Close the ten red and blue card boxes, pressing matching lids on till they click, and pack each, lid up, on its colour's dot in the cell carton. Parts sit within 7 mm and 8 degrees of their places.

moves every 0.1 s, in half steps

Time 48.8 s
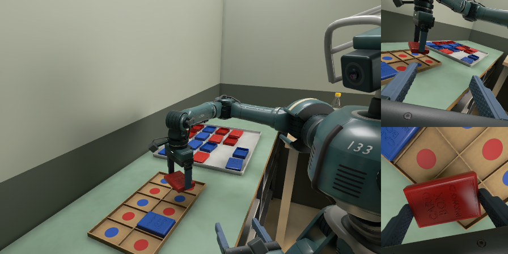C520 R490614427501600501441500581098e534565486 L528601364482500598598500518079e582564262

R443510395499462503500
R443510395499460503500
R446510402498464501500
R451510410498468501500
R459508427499472503500
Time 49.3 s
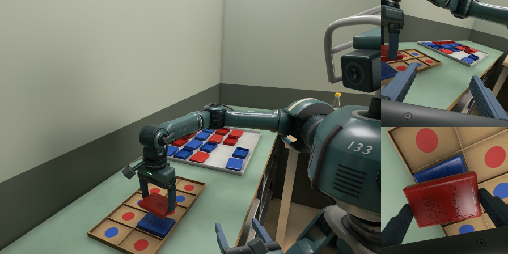C520 R476617399501600500417501556098e522566457 L528601364482500598598500518079e582564262

R467506443501478502500
R476504461501484502500
R483504475499490503500
R491502489498496501500
hold
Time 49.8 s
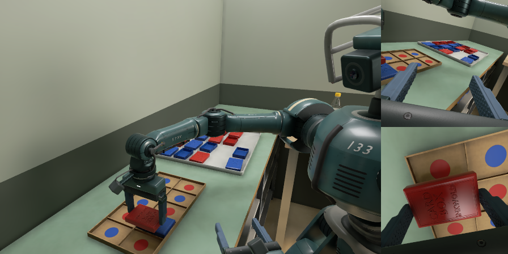C520 R470618389500600500410500544098e520566444 L528601364482500598598500518079e582564262

R500500500500500500500
hold
R498500497
R492508482
R484520468
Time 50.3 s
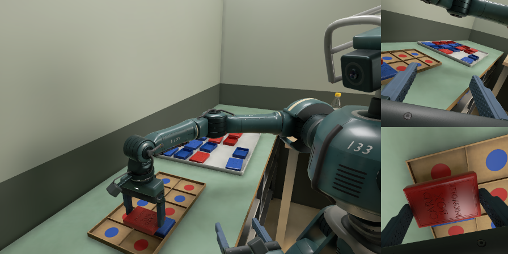C520 R469618387500600500410500544098e520566441 L528601364482500598598500518079e582564262

R483538466
R487550473
R492550486
R498542497
R502530499
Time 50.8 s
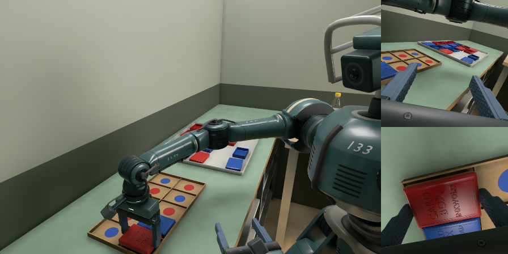C520 R466631381500600501410500544098e521572431 L528601364482500598598500518079e582564262

R503520498
hold
R502502499500498500500
hold
hold
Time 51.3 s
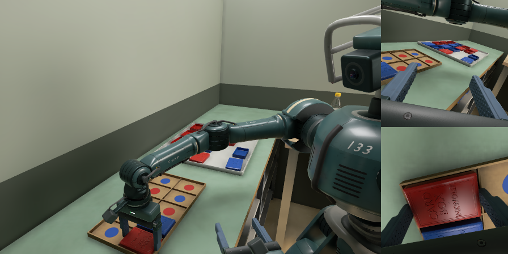C520 R467633381500600500410500543098e522573432 L528601364482500598598500518079e582564262

R500502500500500500510
R500502500500500500505
hold
hold
R500498500
R501480502
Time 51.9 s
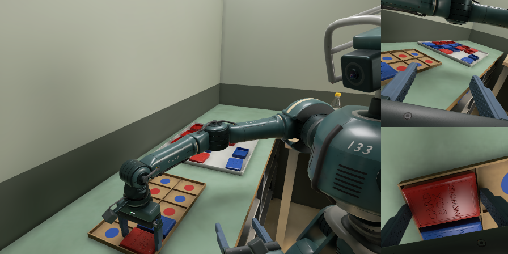C520 R467632381500600500410500543103e522573432 L528601364482500598598500518079e582564262

R503460505500504500500
R517448525500514500500
R533446550500524500500
R551458577500530500500
R565470594500536500500
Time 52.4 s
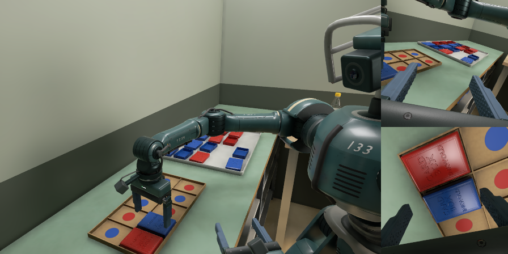C520 R475620394499600500419499559103e521568449 L528601364482500598598500518079e582564262

R573480604499538498500e524488636
R576486606501538497500e539490630
R576494606501536497500e547498618
R576498606501538497500e558502614
R576500606499538498500e568502608
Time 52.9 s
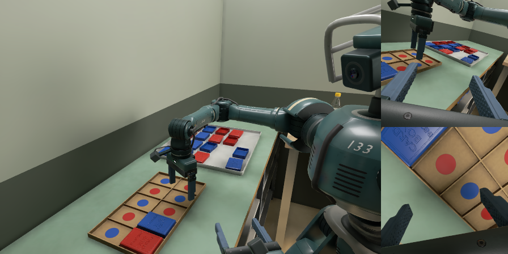C520 R496617422499600500445499584103e532566484 L528601364482500598598500518079e582564262

R575502604499536498500e577502599
R577502603501538497500e589498597
R578504605501538497500
R578506605501538497500
R580506604501538497500
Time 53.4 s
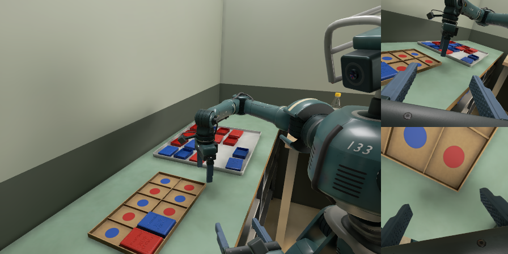C520 R517618451500600500477500597103e557566509 L528601364482500598598500518079e582564262

R580506604500538500500
R581508601500536500500
R582510600501536497500
R581510599501536497500
R579508595502536499500e645500505
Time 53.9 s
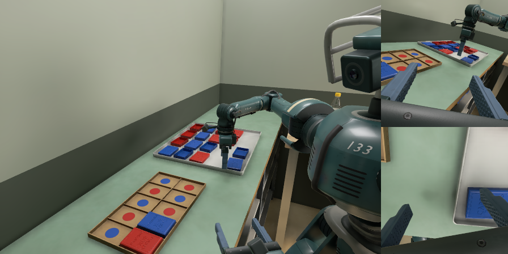C520 R537620475500600500508500600103e596566521 L528601364482500598598500518079e582564262

R573508585502532499500e631504492
R564508572500528500500
R549506555500522500500
R535504538502514499500
R524504526502510499500
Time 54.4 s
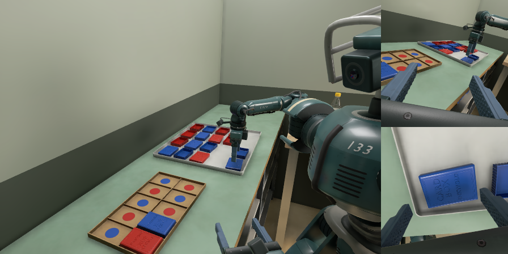C520 R553622493500600500532500595103e623566517 L528601364482500598598500518079e582564262

hold
R503500505
hold
R500500500
R500504500500500500507
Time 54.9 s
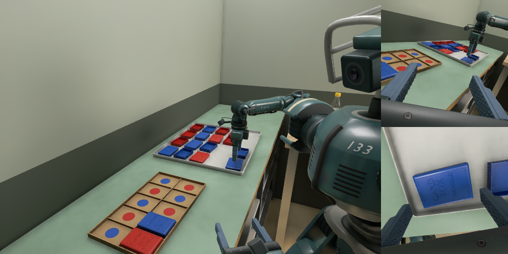C520 R554622494500600500534500594103e625566516 L528601364482500598598500518079e582564262

R495520503
R491536508
R492544507e489504504
R497542502500498500500e490508503
R500532500
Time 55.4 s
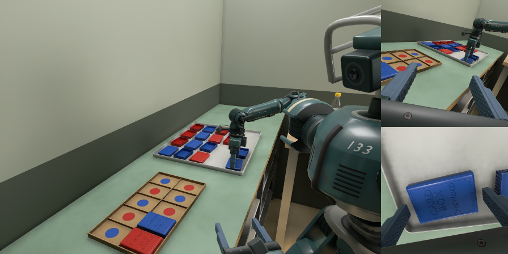C520 R552632495500600500533500594110e623566517 L528601364482500598598500518079e582564262

R500522500
R500512500
hold
hold
R500498500500500500477
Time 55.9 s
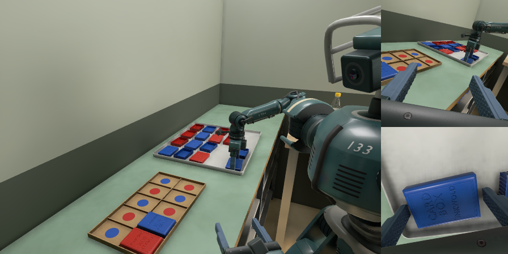C520 R552634495500600500533500594108e623566517 L528601364482500598598500518079e582564262

hold
hold
hold
R500498500
R500482500
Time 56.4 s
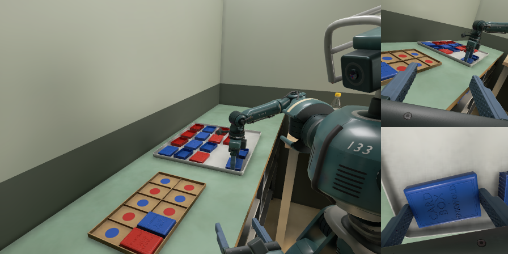C520 R552633495500600500533500594098e623566517 L528601364482500598598500518079e582564262

R500462500
R503440505504502502500
R508426514507506505500e524502489
R523424537511506507500e545504479
R540436562514506508500e566506467
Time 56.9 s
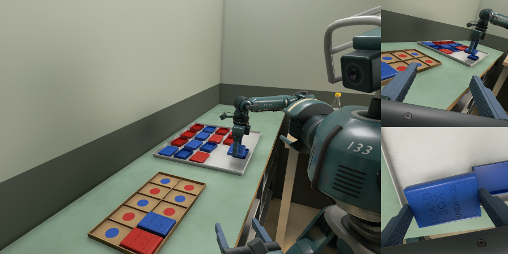C520 R556616501495600507536495593098e629566514 L528601364482500598598500518079e582564262

R550460575514508508500e577506461
R553484578513508506500e575504458
R547498567510506506500e561506458
R540504553509504504500e545506465
R529504539506502503500e532506475
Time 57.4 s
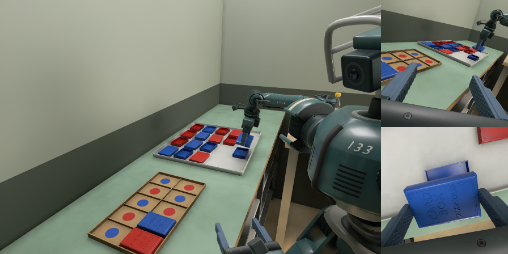C520 R568613518490598517542489590098e647568504 L528601364482500598598500518079e582564262

R517504525504502502500e521502484
R509502511503502501500e509502492
hold
hold
hold
R485530506
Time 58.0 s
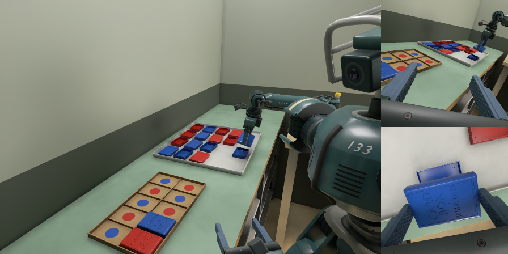C520 R570613521490598518543488590098e649568501 L528601364482500598598500518079e582564262

R474560510
R480564509e486512512
R495552503e497518502
R500536500e502512499
R500522500
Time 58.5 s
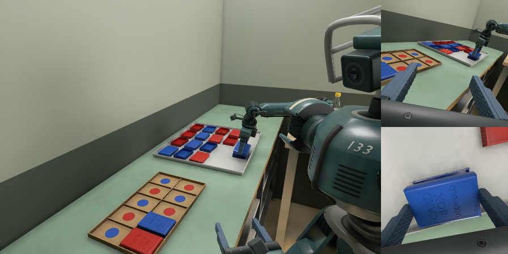C520 R566627522490598518542488590098e646571504 L528601364482500598598500518079e582564262

R498510504
R498504508
R495500512
R494502513497500499500
R496504509490500494500
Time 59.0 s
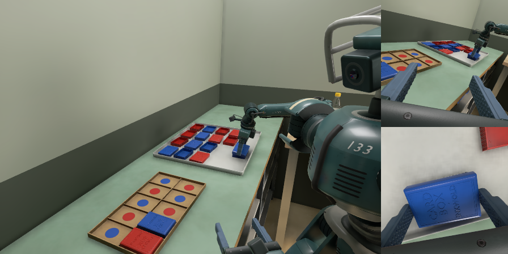C520 R565629525490598517543488590098e645571505 L528601364482500598598500518079e582564262

R498510505482500489500
R499512503479500487500
R498514501479500487500
R500510500486500492500
R500506500
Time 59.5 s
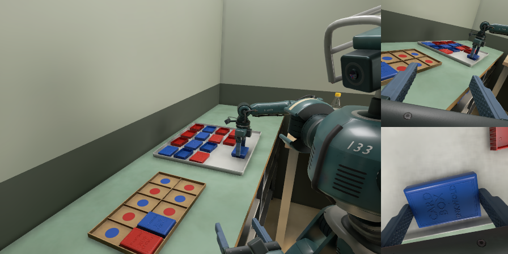C520 R565632525500600501542499591098e638570510 L528601364482500598598500518079e582564262

hold
R500502500500500500500
hold
R500500500
R500500500
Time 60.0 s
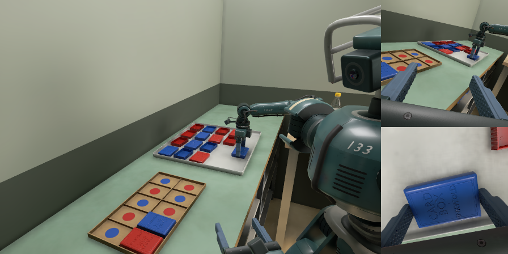C520 R565633525500600500542500591098e638570510 L528601364482500598598500518079e582564262

R500506500e502508499
R500514500
R500518500
R500524500
hold
R503524501
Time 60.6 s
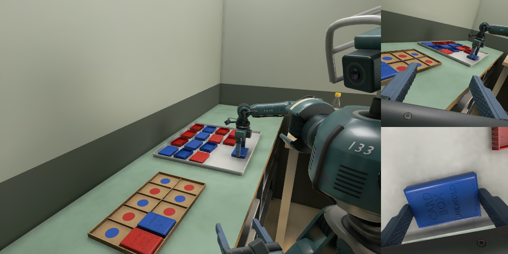C520 R565633525499600501542500591098e638571510 L528601364482500598598500518079e582564262

R503524501499500498500
hold
R503518501
R500492500
R499460498499498498500e500496500
R487430485500486500500e491490505
R474422466500472500500e479486512
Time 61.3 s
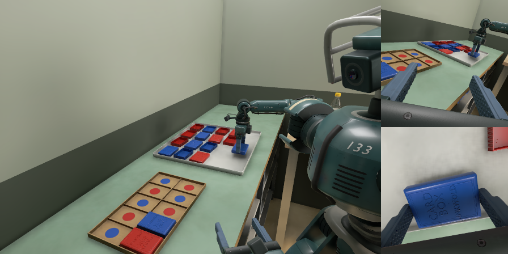C520 R564625524500600500538500592098e637570510 L528601364482500598598500518079e582564262

R450438441500460500500e460488523
R434456420500454500500e439496530
R424470407499450498500e417498536
R421480405499452498500e402496535
R419490401498452501500
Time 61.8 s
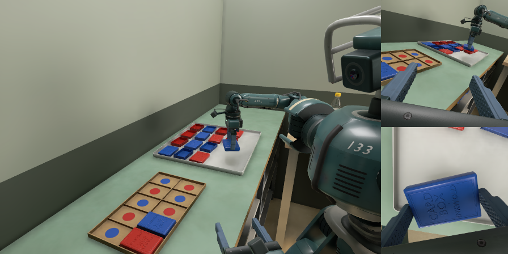C520 R546613503501600501496499600098e618568518 L528601364482500598598500518079e582564262

R420496400498452501500
R420500400498452501500
R419502401500450500500
R419504401500450500500
R421508402498452501500
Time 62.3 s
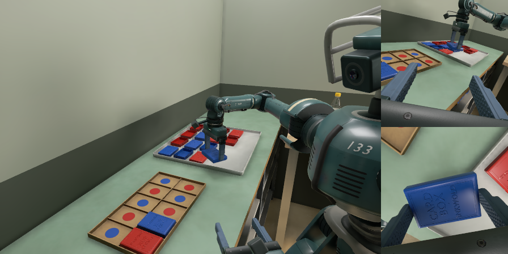C520 R524613476501600501451500587098e584566520 L528601364482500598598500518079e582564262

R421510402498452501500
R421510405499452503500e382500454
R425510409499456503500e394498447
R432510417498458501500e407500445
R443510431500464500500e425502448
